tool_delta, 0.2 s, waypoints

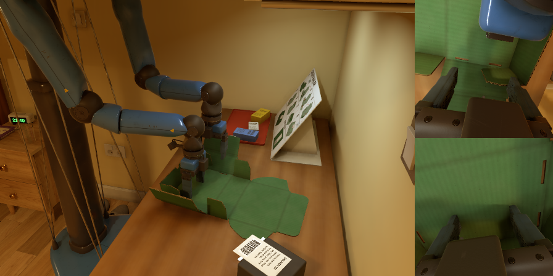R -44 664 905, 0 100 0, -41 0 -91, 85. L 13 597 1020, -1 100 1, -91 -1 41, 86. Base. Camera 679, 0 47 88, 100 0 0

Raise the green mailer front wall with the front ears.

R499500513498499500501 L501486516502500500501 B500500500
